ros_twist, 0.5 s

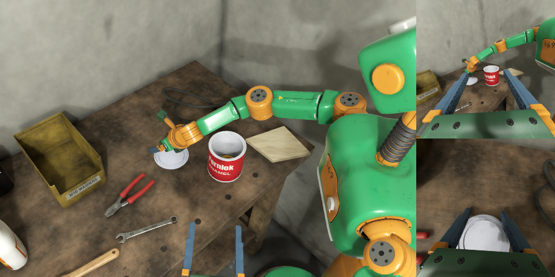R 563 -288 15, 48 -43 -76, -65 -76 1, 68. L 380 121 256, -1 -100 -7, -100 1 -1, 80. Camera 400 429 905, 1 -64 -76, -100 -5 3

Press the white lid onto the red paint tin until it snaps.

right_twist: {linear: {x: -0.012, y: 0.020, z: -0.003}, angular: {x: 0.08, y: 0.08, z: -0.04}}
right_gripper: {position: 0.068}
left_twist: {linear: {x: -0.004, y: -0.009, z: -0.015}, angular: {x: -0.06, y: 0.10, z: 0.05}}
left_gripper: {position: 0.060}
